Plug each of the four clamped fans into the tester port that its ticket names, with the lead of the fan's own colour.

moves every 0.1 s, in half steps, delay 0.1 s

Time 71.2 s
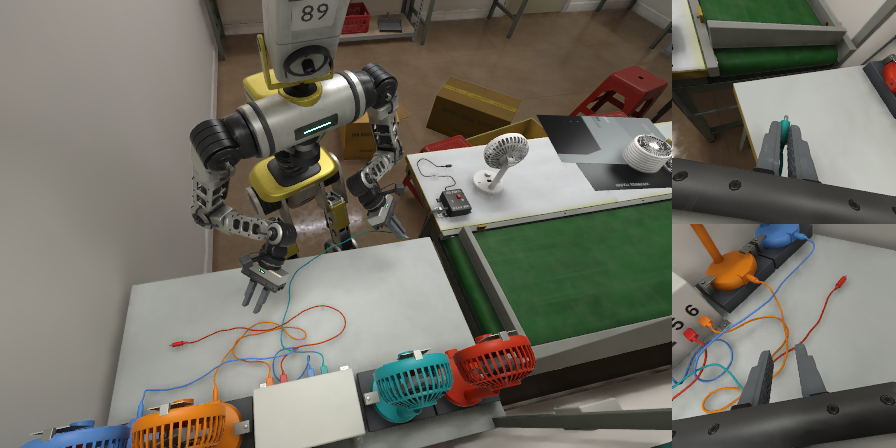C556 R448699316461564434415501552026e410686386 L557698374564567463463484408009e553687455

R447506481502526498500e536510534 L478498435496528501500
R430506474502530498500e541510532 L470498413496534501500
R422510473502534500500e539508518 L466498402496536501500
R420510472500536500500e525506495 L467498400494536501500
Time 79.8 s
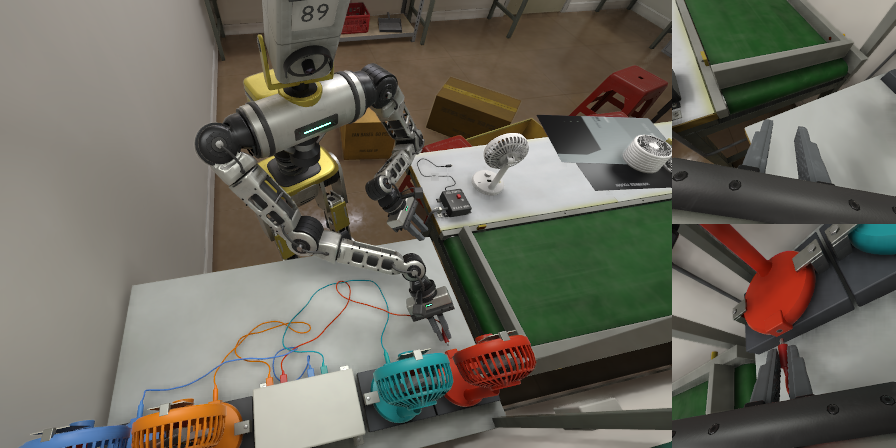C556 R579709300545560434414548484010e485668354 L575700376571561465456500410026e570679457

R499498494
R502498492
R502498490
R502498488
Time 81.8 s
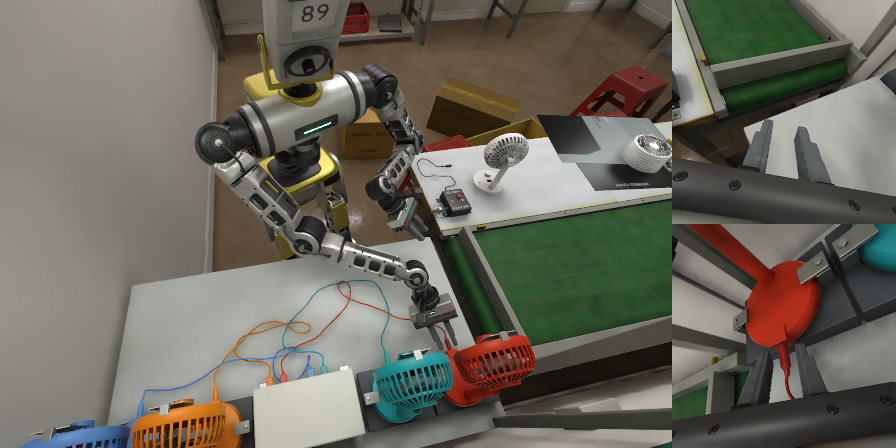C556 R580708295546560434414547483027e487664352 L575700375571561465456500410026e570679457

hold
R499494504
R498480510
R498464522
R492450539
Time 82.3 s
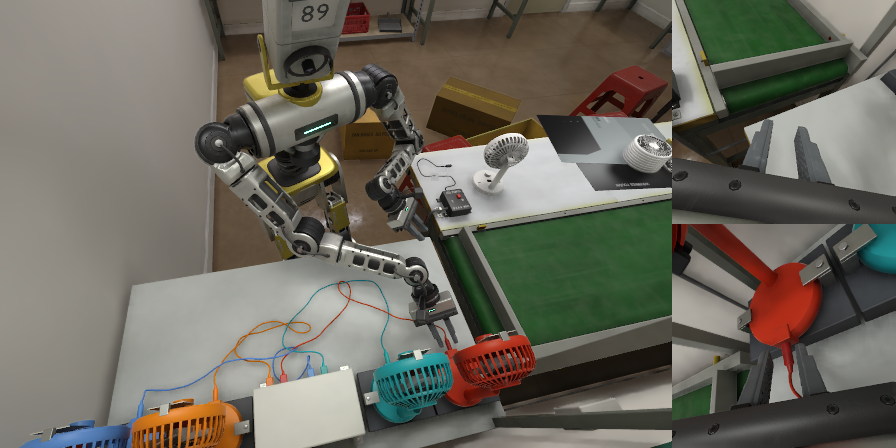C556 R580705296546560434414547483027e486666352 L575700375571561465456500410026e570679457

R489444555
R488450563e481518504
R489464555e487510502
R493478537
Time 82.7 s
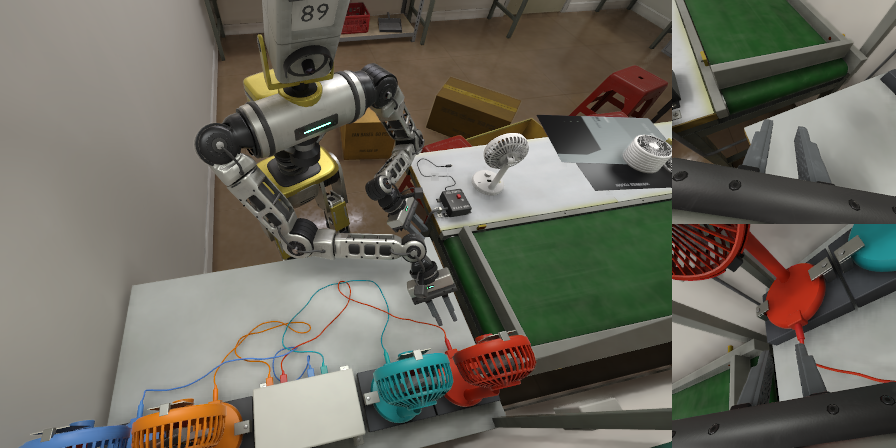C556 R577694308546560434414547483027e482670354 L575700376571561465456500410026e570679457

R496490520
R498496508
hold
hold
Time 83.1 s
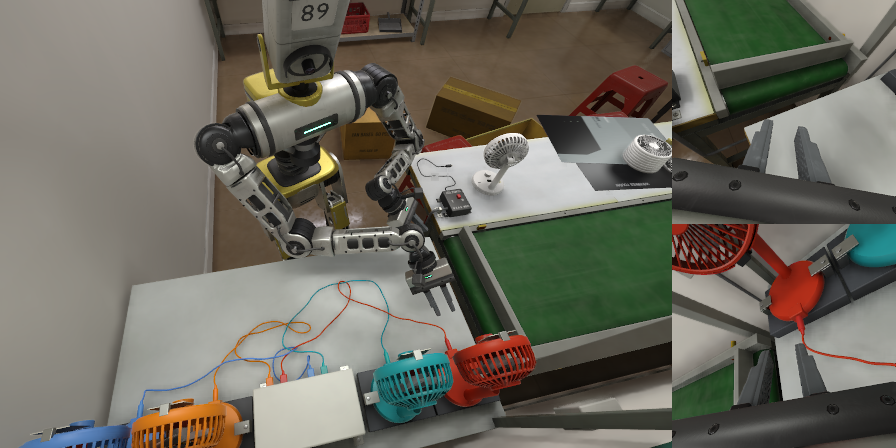C556 R576692312546560434414547483027e481671355 L575700375571561465456500410026e570678457

hold
hold
hold
hold
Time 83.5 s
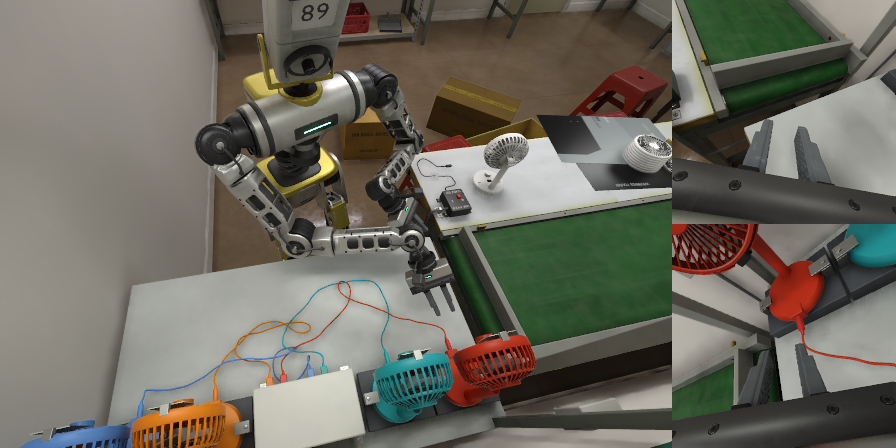C556 R576692312546560434414547483027e481671355 L575700375571561465456500410026e570678457

hold
hold
hold
hold
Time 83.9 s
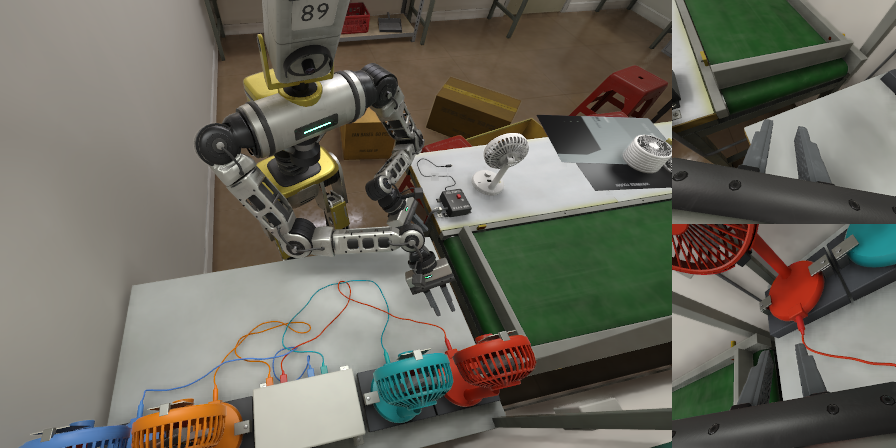C556 R576692312546560434414547483027e481671355 L575700375571561465456500410026e570678457

done
